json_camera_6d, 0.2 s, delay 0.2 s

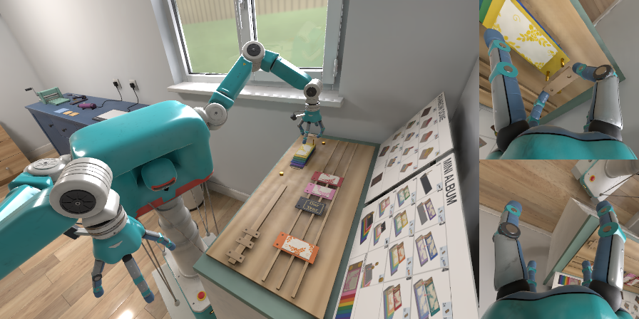R -205 216 452, 12 82 56, 79 -41 45, 126, tips 0 -73 123, 72 0 123, 0 72 123, -72 0 123. L 333 -118 1054, 13 82 56, -84 -22 50, 55, tips 0 35 123, 90 0 114, 0 -34 123, -90 0 114. Base. Camera 611, -13 -82 -56
{"right": {"position": [-0.205, 0.216, 0.452], "rotation": [-0.597, -0.389, 0.701, 0.794, -0.413, 0.446], "gripper": 0.126, "thumb": [0.000, -0.073, 0.123], "index": [0.072, 0.000, 0.123], "middle": [0.000, 0.072, 0.123], "ring": [-0.072, 0.000, 0.123]}, "left": {"position": [0.333, -0.118, 1.054], "rotation": [-0.534, 0.534, -0.656, -0.836, -0.218, 0.503], "gripper": 0.055, "thumb": [0.000, 0.035, 0.123], "index": [0.090, 0.000, 0.114], "middle": [0.000, -0.034, 0.123], "ring": [-0.090, 0.000, 0.114]}, "base": [0.000, 0.000, 0.000]}

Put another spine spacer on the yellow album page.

{"right": {"position": [-0.205, 0.216, 0.452], "rotation": [-0.597, -0.389, 0.701, 0.794, -0.413, 0.446], "gripper": 0.126, "thumb": [0.000, -0.073, 0.123], "index": [0.072, 0.000, 0.123], "middle": [0.000, 0.072, 0.123], "ring": [-0.072, 0.000, 0.123]}, "left": {"position": [0.329, -0.109, 1.051], "rotation": [-0.534, 0.534, -0.656, -0.836, -0.218, 0.503], "gripper": 0.041, "thumb": [0.000, 0.032, 0.122], "index": [0.093, 0.000, 0.111], "middle": [0.000, -0.030, 0.122], "ring": [-0.090, 0.000, 0.114]}, "base": [0.000, 0.000, 0.000]}
